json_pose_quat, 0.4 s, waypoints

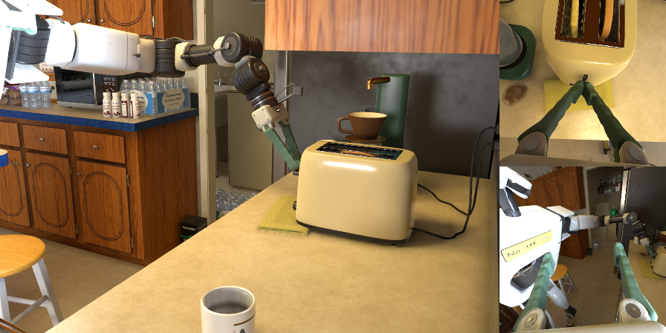R 413 -61 460, -47 88 -7, 88 48 5, 124. L 675 552 139, 54 -4 -84, -7 -100 0, 0. Camera 1083 -521 443, -43 86 -26, 89 45 1
{"right": {"position": [0.413, -0.061, 0.460], "rotation": [0.576, -0.359, -0.638, -0.365], "gripper": 0.124}, "left": {"position": [0.675, 0.552, 0.139], "rotation": [0.009, 0.959, -0.032, 0.281], "gripper": 0.000}}

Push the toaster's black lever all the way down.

{"right": {"position": [0.414, -0.061, 0.460]}, "left": {"position": [0.675, 0.552, 0.103]}}
